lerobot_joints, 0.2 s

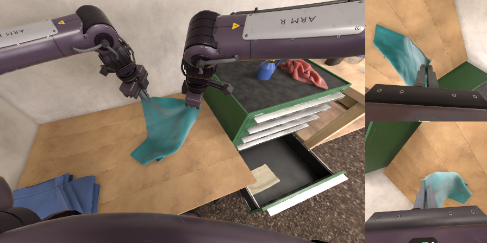R joints 122 12 -111 97 -69 12 95, 519 3 1071, 30 3 -95, -94 17 -29, 4. L joints 115 49 -107 101 -72 9 42, 552 203 1061, 26 -14 -96, 94 -18 28, 4. Torso joints 748. Base. Head 6 52. Camera 132 9 1452, 61 6 -79, 10 -100 0
{"right_j1.pos": 122.1, "right_j2.pos": 12.2, "right_j3.pos": -110.5, "right_j4.pos": 97.2, "right_j5.pos": -69.1, "right_j6.pos": 12.0, "right_j7.pos": 94.9, "right_grip.pos": 4, "left_j1.pos": 115.0, "left_j2.pos": 49.0, "left_j3.pos": -107.4, "left_j4.pos": 101.2, "left_j5.pos": -72.4, "left_j6.pos": 9.1, "left_j7.pos": 41.7, "left_grip.pos": 4, "t1.pos": 747.6, "forward.pos": 0.0, "left.pos": 0.0, "turn_left.pos": 0.0, "pan.pos": 5.6, "tilt.pos": 51.6}

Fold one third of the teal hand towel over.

{"right_j1.pos": 126.1, "right_j2.pos": 14.1, "right_j3.pos": -110.2, "right_j4.pos": 97.4, "right_j5.pos": -69.7, "right_j6.pos": 12.5, "right_j7.pos": 90.9, "right_grip.pos": 2, "left_j1.pos": 120.5, "left_j2.pos": 48.0, "left_j3.pos": -108.5, "left_j4.pos": 102.2, "left_j5.pos": -72.2, "left_j6.pos": 10.4, "left_j7.pos": 46.1, "left_grip.pos": 0, "t1.pos": 747.0, "forward.pos": 0.0, "left.pos": 0.0, "turn_left.pos": 0.0, "pan.pos": 5.7, "tilt.pos": 51.6}
